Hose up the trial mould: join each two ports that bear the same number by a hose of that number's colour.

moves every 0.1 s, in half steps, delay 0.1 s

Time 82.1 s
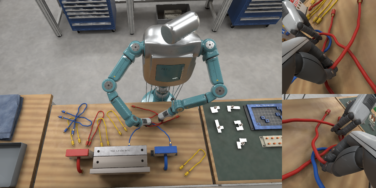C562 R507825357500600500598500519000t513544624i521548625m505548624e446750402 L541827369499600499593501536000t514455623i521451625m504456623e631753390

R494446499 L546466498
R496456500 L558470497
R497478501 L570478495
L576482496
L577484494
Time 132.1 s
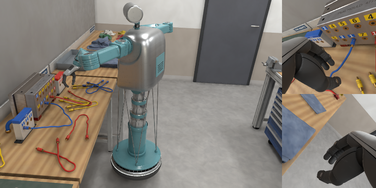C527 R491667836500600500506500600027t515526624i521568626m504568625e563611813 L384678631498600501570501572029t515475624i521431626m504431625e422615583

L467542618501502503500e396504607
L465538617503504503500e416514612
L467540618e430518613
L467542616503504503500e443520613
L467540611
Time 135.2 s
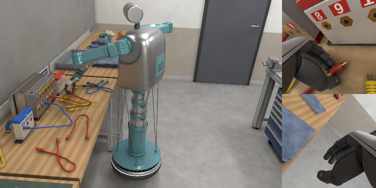C527 R491667836500600500506500600027t515526624i521568626m504568625e563611813 L364723691491599506570502572022t515472624i521436625m504435625e399639645

Lt500496500i500504500
Lt500496500i500505500m500504501
Lt500495500i500505500m500504501
L501504498t500499500i500499500m500504501
Lm500505500
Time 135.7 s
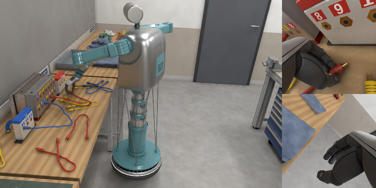C527 R491667836500600500506500600027t515526624i521568626m504568625e563611813 L364723691491599506570502572015t515470625i522441626m504440625e399639645

Lm500505500
Lm500505500
Lt501483495i499510497m500503498
Lt503469488i498519493m500507496
Lt505459480i498526488m501511494
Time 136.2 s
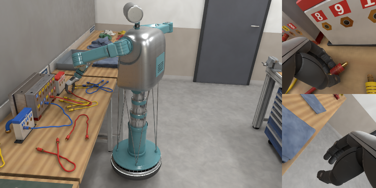C527 R491667836500600500506500600027t515526624i521568626m504568625e563611813 L364723691491599506570502572012t515468624i521440625m504443625e399639645

Lt505462481m501513494
Li499526487
L502506501t505462480
L502508501i498527487m500514494
L502510501
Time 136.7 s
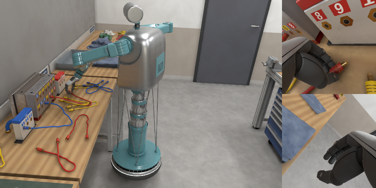C527 R491667836500600500506500600027t515526624i521568626m504568625e563611813 L364723691491599506570502572010t515466624i522441625m505442625e399639645

hold
hold
L517494506501498498500
L534482512501496498500
L550480520500494500500
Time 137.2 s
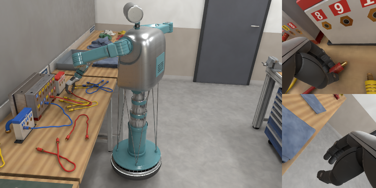C527 R491668836500600500506500600027t515526624i521568626m504568625e563611813 L367723692491599506569502572010t515466624i520440625m505442625e399639646

L561490526500492500500
L557506524500494500500
L543518517500496500500t504470487i499521491m500511495
L523514508t501489497i500507498m500504499
L508506503500498500500t500501500i501500500m500499500
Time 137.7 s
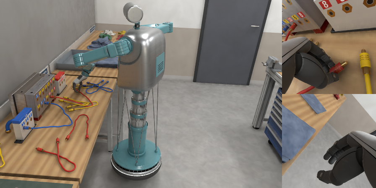C527 R491667836500600500506500600027t515526624i521568626m504568625e563611813 L380723697491599506566502575010t515466624i518440625m504443625e401642650

Lt500501500i502499500
L500500500t500501500i501498500m500498500
Lt500501500i500497500m500497500e497494503
Lt501504500i500495500m500493500
Lt501510499i500490499m500486499
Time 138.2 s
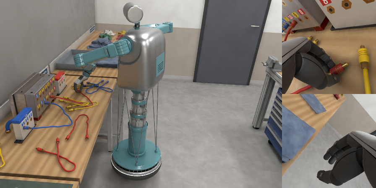C527 R491667836500600500506500600027t515526624i521568626m504568625e563611813 L380723697491599506565502576017t514470624i520437626m504439626e401642650

Lt501514500i500487500m500482499
Lt500510500i501490500m500488500
Lm500495500
hold
L500496500t500502500i500499500
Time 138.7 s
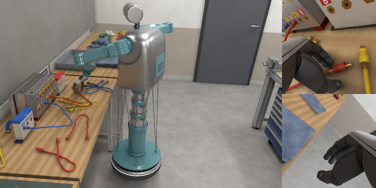C527 R491667836500600500506500600027t515526624i521568626m504568625e563611813 L380723697491599506565502576045t515482624i521424625m504422625e401642650

L503472499t500506500i500495500m500496500
L506448496
L513444488t500504500i500496500
L521454482
L515472486
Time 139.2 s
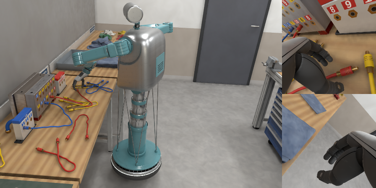C527 R491667836500600500506500600027t515526624i521568626m504568625e563611813 L382713695490599506565502576054t515488624i521419625m504419625e398637646

L506490494
hold
hold
L500472500t500493500i500506500m500505500e494480498
L501442498t500488500i500511500m500511500e490464492
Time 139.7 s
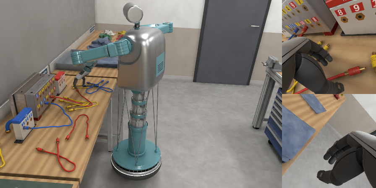C527 R491667836500600500506500600027t515526624i521568626m504568625e563611813 L383709694491599506565502576053t515487624i521420625m504419625e398635645

L496424492t500488500i500512500m500512500e490456481
L491424478499500497500t500495500i500503500m500501500e490456467
L478428450t501483496i499510497m500504498e494452440
L468434423498502495500t500498500i500502500m500503500e500452415
L466440405496502494500t501492498i500507498m500504499e510454400
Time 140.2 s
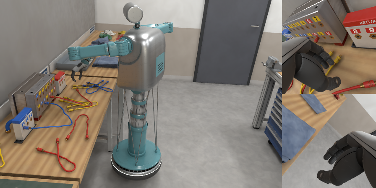C527 R491667836500600500506500600027t515526624i521568626m504568625e563611813 L379690684492600505566501575022t515469623i521434624m504430624e396623632

L473448395496502494500t502483495i500513497m500508499e521460393
L486454389498502495500t500502501i500499501m500499501e534466387
L500460386497502497500t499509502i500494502m500499501e545470384
L514466384497502497500
L522470385497502497500
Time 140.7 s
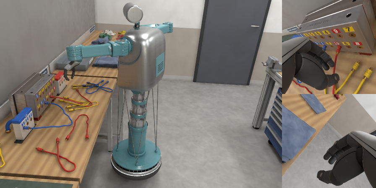C527 R491667836500600500506500600027t515526624i521568626m504568625e563612813 L377678655496600503567500574025t515472624i521433625m504432625e406614602

L531474384
L534476385497500497500
L539478384
L538478386499500497500
L536480387499502497500
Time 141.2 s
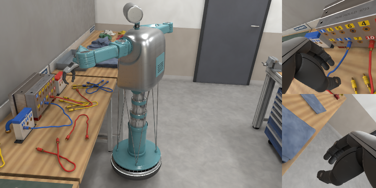C527 R491667836500600500506500600027t515526624i521568626m504568625e563612813 L386671624498600502568500573028t515475624i521432625m504432625e433615576

L530482392
L523486411498500499500
L518490436
L509494467498500499500
hold
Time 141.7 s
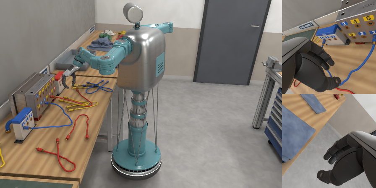C527 R491667836500600500506500600027t515526624i521568626m504568625e563612813 L391668604499600501569500573028t515475624i521432625m504432625e458617567

hold
hold
B500502501
B500507505
B501515511
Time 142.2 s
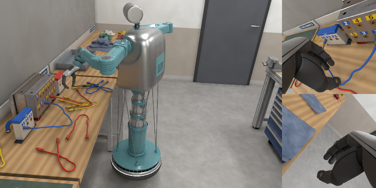C527 R490668835500600500505500600027t515526624i521568626m504568625e562612812 L391668603499600500568500573028t515475624i521432625m504432625e458617566

B502523518
B502531524
B502538529
B502545533
B502551538
